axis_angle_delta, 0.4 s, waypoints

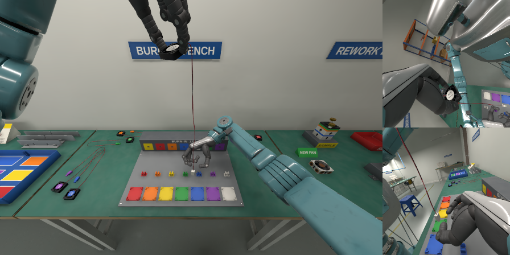R 476 -13 94, -81 16 -57, 19 98 0, 14, tips 17 27 106, 17 67 107, 6 43 74. L 428 30 499, 21 -28 -94, 67 74 -7, 25, tips 15 -16 124, 15 -65 125, 7 -45 63. Base. Head 0 37. Camera 176 1 516, 80 0 -60, 0 -100 0

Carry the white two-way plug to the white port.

right position: -0.5 0.6 -0.2; rotation: 0.37 -0.39 0.84 1.3; gripper: 1.4; thumb: 0.0 0.0 0.0; index: 0.0 0.0 0.0; middle: 0.0 0.0 0.0
left position: 0.0 -0.1 0.0; gripper: 0.9; thumb: 0.1 -1.2 -0.2; index: 0.2 1.2 -0.3; middle: 0.0 0.0 0.0
base: 0.0 0.0 0.0
